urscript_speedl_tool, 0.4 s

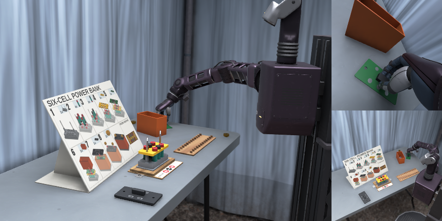R 0 489 1783, 0 100 0, -93 0 -36, 11, tips 13 27 104, 20 50 105, 6 51 105, -8 34 50, -17 33 45. Base. Camera 505, 1 23 97, 100 -3 0

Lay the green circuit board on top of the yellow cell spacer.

speedl(in_tool([0.020, 0.011, -0.128, 0.00, 0.00, 0.04]), a=5)
rq_move(255)
set_thumb([0.000, 0.000, 0.000])
set_index([0.000, 0.000, 0.000])
set_middle([0.000, 0.000, 0.000])
set_ring([0.002, 0.002, -0.004])
set_little([-0.001, 0.003, -0.002])
set_base([0.000, 0.000, 0.000])
